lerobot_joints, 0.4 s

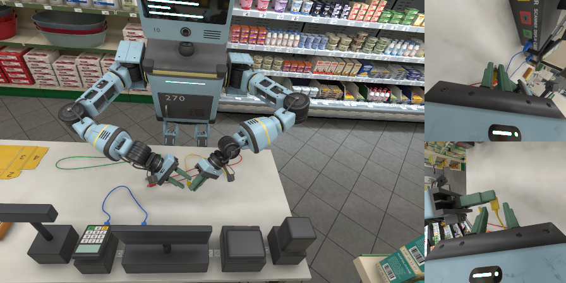R joints 96 33 -84 98 98 -39 34, 517 20 948, 10 79 -60, 38 -59 -71, 34. L joints 120 39 -113 109 69 -27 116, 537 55 939, 38 -60 -71, 37 -60 71, 11. Torso joints 437. Base. Camera 1047 45 1665, -73 8 -68, 3 100 9
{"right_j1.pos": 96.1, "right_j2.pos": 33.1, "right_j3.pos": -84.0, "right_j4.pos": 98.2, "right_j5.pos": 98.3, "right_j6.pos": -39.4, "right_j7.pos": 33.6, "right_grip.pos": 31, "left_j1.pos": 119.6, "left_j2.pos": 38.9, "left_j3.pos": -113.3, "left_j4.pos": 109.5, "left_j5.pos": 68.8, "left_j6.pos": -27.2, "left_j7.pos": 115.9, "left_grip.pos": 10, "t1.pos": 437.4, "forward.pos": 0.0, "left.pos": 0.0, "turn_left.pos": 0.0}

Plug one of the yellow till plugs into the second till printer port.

{"right_j1.pos": 95.4, "right_j2.pos": 30.9, "right_j3.pos": -84.5, "right_j4.pos": 96.5, "right_j5.pos": 96.8, "right_j6.pos": -38.5, "right_j7.pos": 34.3, "right_grip.pos": 31, "left_j1.pos": 119.6, "left_j2.pos": 38.9, "left_j3.pos": -113.3, "left_j4.pos": 109.5, "left_j5.pos": 68.9, "left_j6.pos": -27.2, "left_j7.pos": 115.8, "left_grip.pos": 0, "t1.pos": 437.7, "forward.pos": 0.1, "left.pos": 0.0, "turn_left.pos": 0.0}
